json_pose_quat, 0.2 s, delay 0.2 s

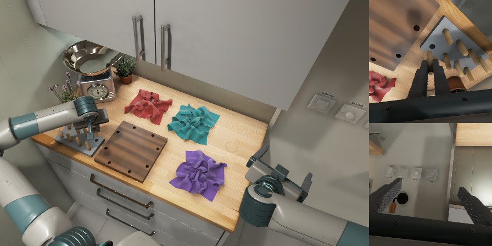R 517 -222 401, 85 -24 -47, 27 96 0, 128. L 524 514 102, 24 24 -94, -71 70 0, 13. Base. Camera 19 -74 1092, 57 20 -79, 41 -91 6
{"right": {"position": [0.517, -0.222, 0.401], "rotation": [0.509, 0.116, 0.850, -0.070], "gripper": 0.128}, "left": {"position": [0.524, 0.514, 0.102], "rotation": [0.161, -0.381, 0.908, 0.067], "gripper": 0.013}, "base": [0.000, 0.000, 0.000]}

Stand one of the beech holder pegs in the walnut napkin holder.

{"right": {"position": [0.518, -0.223, 0.401], "rotation": [0.509, 0.116, 0.850, -0.069]}, "left": {"position": [0.575, 0.434, 0.123], "rotation": [0.161, -0.376, 0.910, 0.070], "gripper": 0.000}}
